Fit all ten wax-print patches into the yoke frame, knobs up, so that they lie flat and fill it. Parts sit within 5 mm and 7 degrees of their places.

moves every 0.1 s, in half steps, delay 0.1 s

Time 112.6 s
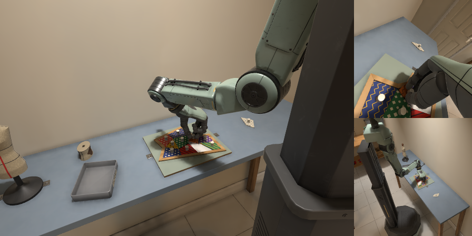C530 R513627437500600501596499529007t519539649i530565650m508566650r487548577e548549370

Ri500503501m500501500
Rt500498500i500506501m500503500
R500504500t500494499i500512500m500509499r500500501
R500502498t500496499i501514500m500508500r500500502
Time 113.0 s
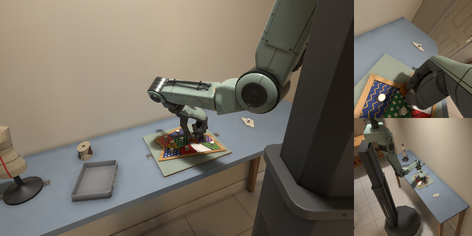C530 R513627437500600501596499529010t519538649i530566649m508568650r487548577e548549370

Rt500499500i501513501r500500502
Rt500502500i501509501
R502502500t500503500r500500501
Ri501503501
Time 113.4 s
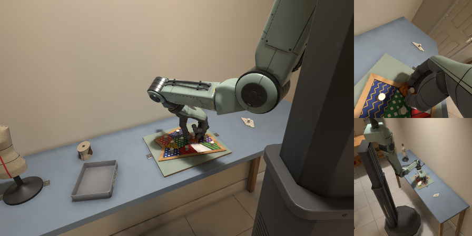C530 R513627437500600501596500529021t519537649i531579649m508575650r487548579e548549370

hold
Ri500500501
Rt500498500i500501501m500502500
R500502500
Rt500502500i500499500m500497500
R500502500t500505500i500494500m500495500
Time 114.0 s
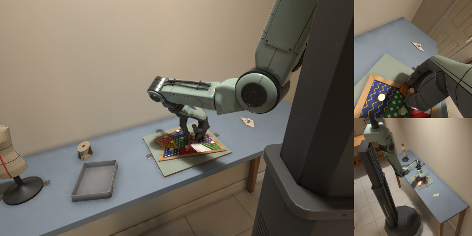C530 R513626437500600501596499529022t519537649i531579650m508576650r487548579e548549370

Rm500495500
Rt500504500i500493500m500495500
Rt500504500i500493499m500495500
Rt500499500i500493499m500495500
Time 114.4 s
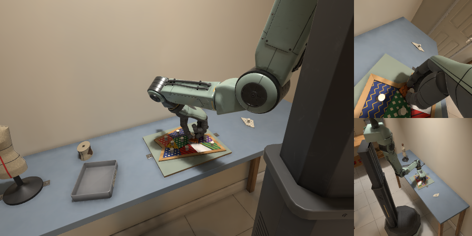C530 R513626437500600501596499529010t519542649i531571650m508569650r487548579e548549370

Ri500494500m500495500
Ri500495500m500495500
R500500500i500495500m500499500
Rt501504499i500501500m500499499
